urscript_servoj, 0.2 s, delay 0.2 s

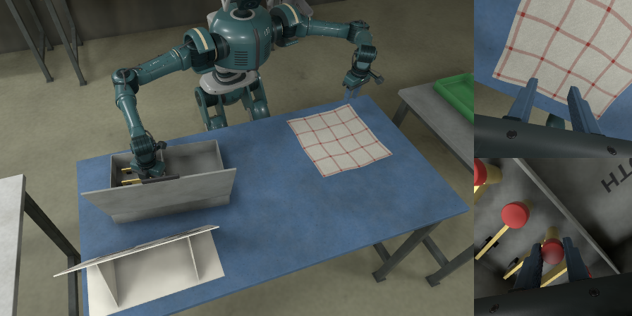R joints 88 85 -94 79 -90 85 -138, 387 -589 70, -1 -1 -100, 74 67 -1, 27. L joints 86 55 -72 102 -90 104 50, 459 280 168, 1 0 -100, 7 -100 0, 41. Torso joints 354. Base. Camera 1137 -694 1075, -54 33 -77, 51 86 2
servoj([1.5418, 1.4908, -1.6442, 1.3841, -1.5622, 1.4763, -2.4085]) # right
rq_move(192) # right
servoj([1.4942, 0.9678, -1.2572, 1.7723, -1.5682, 1.8170, 0.8694]) # left
rq_move(159) # left
set_torso([0.354])
set_base([0.000, 0.000, 0.0000])

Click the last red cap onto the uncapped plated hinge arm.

servoj([1.5080, 1.4821, -1.6625, 1.3701, -1.5464, 1.4252, -2.4170]) # right
rq_move(255) # right
servoj([1.4964, 0.9621, -1.2578, 1.7673, -1.5683, 1.8202, 0.8700]) # left
set_base([0.000, 0.000, 0.0003])
